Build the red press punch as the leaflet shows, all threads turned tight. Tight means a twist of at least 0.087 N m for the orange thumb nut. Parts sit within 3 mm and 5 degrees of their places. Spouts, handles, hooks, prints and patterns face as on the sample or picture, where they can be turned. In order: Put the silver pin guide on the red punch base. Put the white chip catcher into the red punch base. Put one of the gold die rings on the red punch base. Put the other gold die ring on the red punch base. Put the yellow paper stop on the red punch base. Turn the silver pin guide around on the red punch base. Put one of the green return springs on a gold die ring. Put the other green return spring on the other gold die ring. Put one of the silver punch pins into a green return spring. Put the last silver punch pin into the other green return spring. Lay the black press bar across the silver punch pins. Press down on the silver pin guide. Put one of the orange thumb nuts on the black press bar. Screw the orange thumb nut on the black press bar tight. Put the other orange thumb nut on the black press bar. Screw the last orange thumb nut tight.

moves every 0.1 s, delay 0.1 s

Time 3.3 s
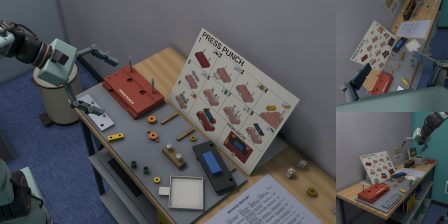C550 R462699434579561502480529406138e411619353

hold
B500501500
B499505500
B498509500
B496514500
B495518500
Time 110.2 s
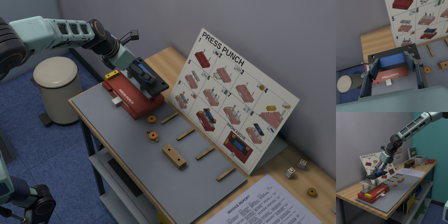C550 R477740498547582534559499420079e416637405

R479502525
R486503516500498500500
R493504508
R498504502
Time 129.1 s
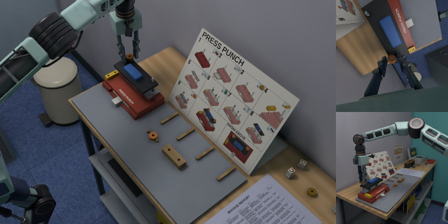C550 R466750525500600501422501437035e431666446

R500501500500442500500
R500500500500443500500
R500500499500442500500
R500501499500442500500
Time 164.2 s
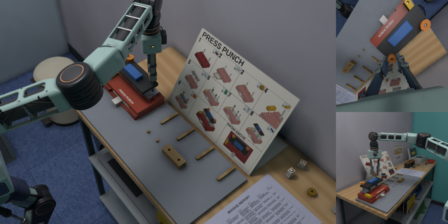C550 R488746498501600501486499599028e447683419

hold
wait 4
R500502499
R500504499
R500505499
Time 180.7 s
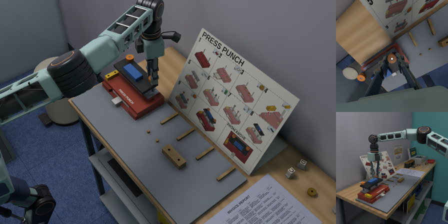C550 R488750498500600500512500401028e443674422

R499500500500557500500
R499500500500557500500
R499500500500557501500
R499500500500557501500
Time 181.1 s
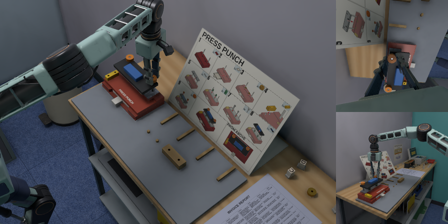C550 R488750498500600501432501426028e441669424

R499500500499557500500e495493505
R499500500499557500500
R500500500500557500500
R500500500500553500508
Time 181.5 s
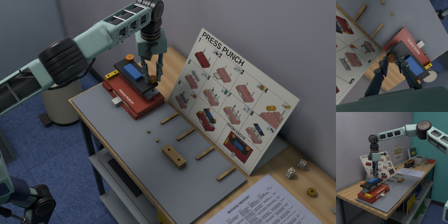C550 R488750498501600501400501504028e438665426

R500500500500532501500
R500500500500511501500
R500500500500502500500
R500500500500496500500
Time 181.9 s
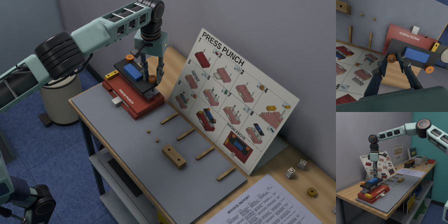C550 R488750498500600501405500532036e437664427

R500500500500476500500
R500500499500455500500
R500500500500445499500
R500500500500443499500
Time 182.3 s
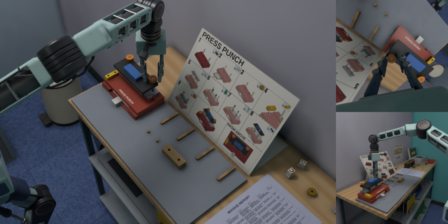C550 R488750498500600501403501477036e439666425

R500500500500443500500
R500500500500443500500e508513494
R500500500500443500500
R500500499500443500500
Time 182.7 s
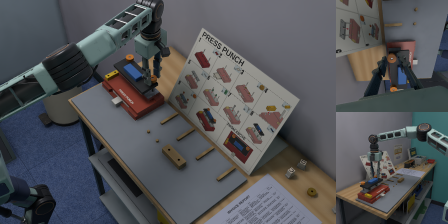C550 R488750498500600500454500411036e442671423

R500500500500443500500
R500500500500443500500
R501500500500443500500
R501500500500443500500
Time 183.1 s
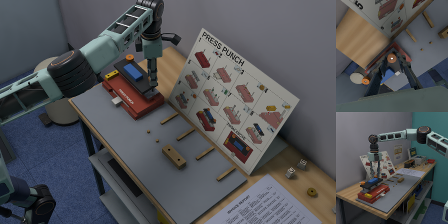C550 R488750498500600500538500408036e444675422

R500500500500444500500
R500500500500443499500
R500500500500443499500
R500500500500443500500e505511497
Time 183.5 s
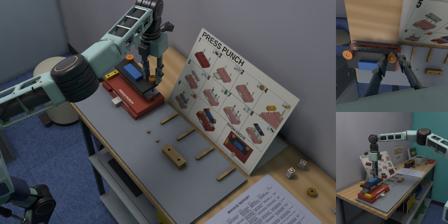C550 R488750497501600500595499469036e445678421

R500500501500444500500
R500501500500443500500
R500500500500443500500
R500500500500443500500
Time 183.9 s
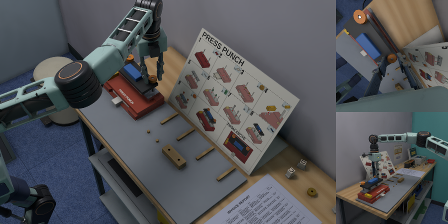C550 R488750498501600500586499551036e447682419

R500500500500444500500
R500500500500444500500
R500500501500443500500e503510500
R500500500499443500500
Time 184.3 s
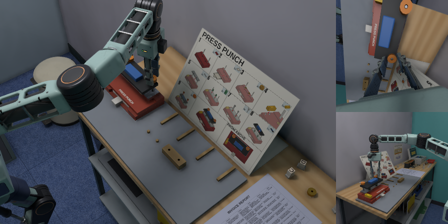C550 R488750498501600501518499598036e448685419

R500500500500443500500
R499500500500444500500
R500500500500444500500
R500500501500447500490
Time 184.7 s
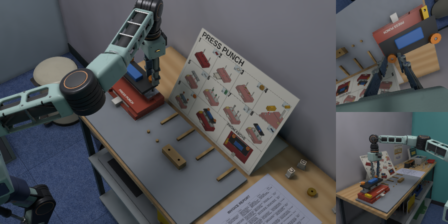C550 R488750497500600501437500578036e449687419

R500500500500466500500
R500500500500488499500
R499500500
R499500500500500500500
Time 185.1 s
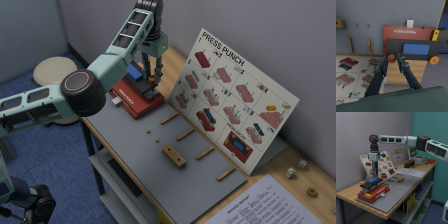C550 R488750498501600501417500556029e449688418

R500500500500500500496
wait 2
R500500500500524500500e500500500
R500500500500548501500
R500500500500557501500
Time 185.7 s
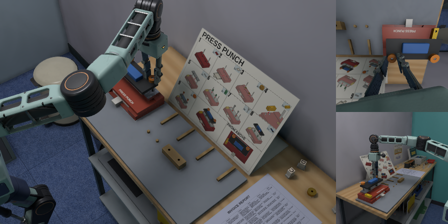C550 R488750498501600501433500574029e449687419

R500500500500557500500
R500500500500557500500e499496501
R500500500500558500500
R500500500500558500500
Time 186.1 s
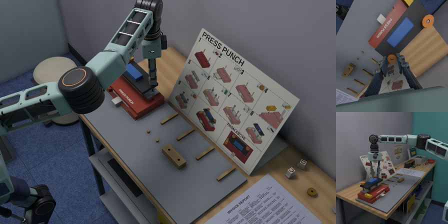C550 R488750498501600500513499599029e448685419

R500500500500557500500
R500500500500557500500
R500500500500557500500e498495501
R500500500500557500500
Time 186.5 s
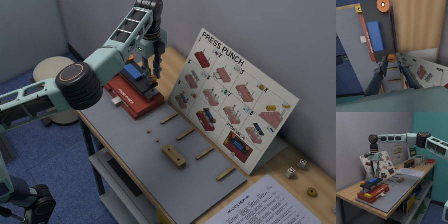C550 R488750498501600500584499554029e447681420

R500500500500558500500
R500500500500557500500
R500500500500557500500
R500500500500558500500e498494502
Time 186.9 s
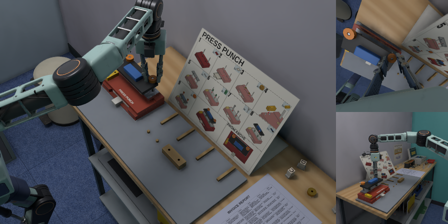C550 R488750498501600500596499471029e445678421

R500500500500557500500
R500500500500558500500
R500500500500557500500
R500500500500557500500
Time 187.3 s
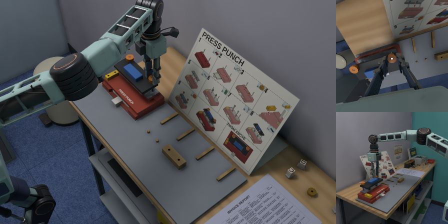C550 R488750498500600500540500408029e444675422

R500500500500558500500
R500500500500558500500
R500500500500557500500e496494502
R500500500500558500500
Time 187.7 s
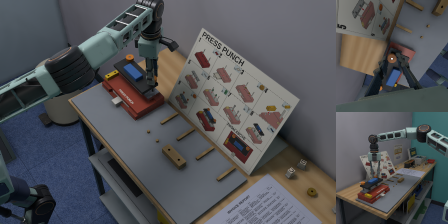C550 R488750498500600500456500410029e442671423

R500500500500558500500
R500500500500558500500
R500500500500557500500
R500500500500557500500
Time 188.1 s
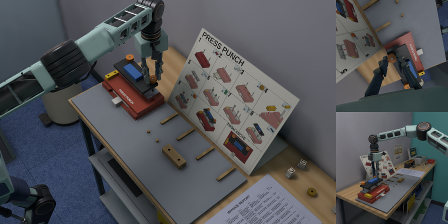C550 R488750498500600501403500476029e439667426

R500500500500553500510
R500500500500534500506
hold
R500500500
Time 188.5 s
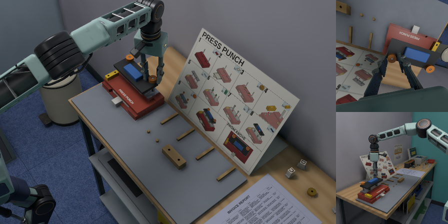C550 R488750498501600501407500537035e437664427

R500500500500496500500
R500500500500478500500
R500500500500459500500e507509494
R500500499500449500500
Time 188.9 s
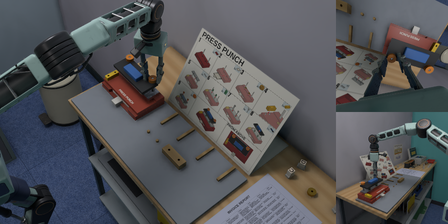C550 R488750498500600501401500515035e439666426

R500500500500448500500
R499500500500448500500
R500500500500448500500
R500500500500447500500
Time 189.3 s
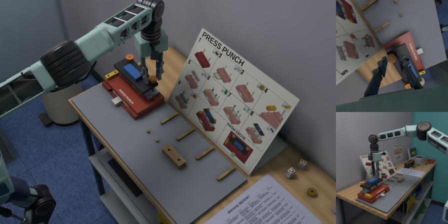C550 R488750498500600501419500441035e441670424

R501500500500448499500
R500500500500448499500
R500500499500449500500e506511496
R500500500500449500500
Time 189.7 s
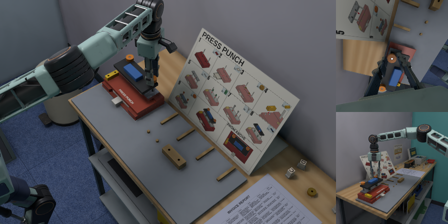C550 R488750498500600500485500401035e443673422

R500501500500448500500
R500500500500447500500
R500500500500451500490
R500500500500471500500
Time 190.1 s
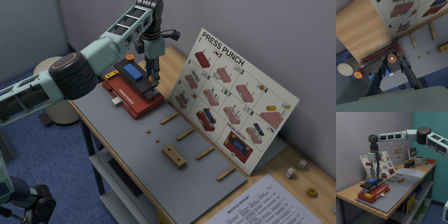C550 R488750497500600500559500420035e445677421

R500500500500490500500
hold
R500500500500500500500
R500500500500500500495
